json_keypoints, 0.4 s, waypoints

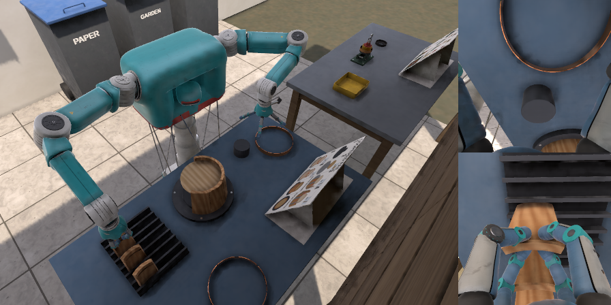R 425 -569 146, -9 -1 -100, 67 74 -7, 15, tips 0 -14 121, 15 0 121, 0 14 120, -14 0 121. L 354 217 125, 1 0 -100, 82 57 1, 126, tips 0 105 99, 104 0 100, 0 -104 100, -104 0 100. Base. Camera 972 -570 1067, -48 44 -76, 67 74 1
{"right": {"points": [436.2, -567.6, 265.4, 412.9, -582.1, 147.3, 436.7, -556.1, 144.7], "thumb": [0.0, -14.4, 121.2], "index": [14.8, 0.0, 121.2], "middle": [0.0, 14.3, 120.3], "ring": [-14.4, 0.0, 120.9]}, "left": {"points": [353.0, 216.7, 245.4, 413.8, 258.5, 125.8, 294.0, 174.9, 124.9], "thumb": [0.0, 104.9, 99.0], "index": [103.9, 0.0, 100.4], "middle": [0.0, -104.0, 100.3], "ring": [-104.0, 0.0, 100.3]}, "base": [0.0, 0.0, 0.000]}

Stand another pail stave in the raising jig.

{"right": {"points": [436.2, -567.4, 274.4, 418.1, -576.3, 155.7, 431.7, -561.4, 154.2], "thumb": [0.0, 4.6, 108.9], "index": [-13.5, 0.0, 100.5], "middle": [0.0, -11.7, 103.3], "ring": [12.7, 0.0, 101.5]}, "left": {"points": [353.1, 216.8, 245.3, 413.9, 258.6, 125.8, 294.1, 175.0, 124.8], "thumb": [0.0, 104.5, 99.0], "index": [105.2, 0.0, 99.1], "middle": [0.0, -105.8, 98.1], "ring": [-105.9, 0.0, 98.1]}, "base": [-0.1, 0.0, 0.000]}
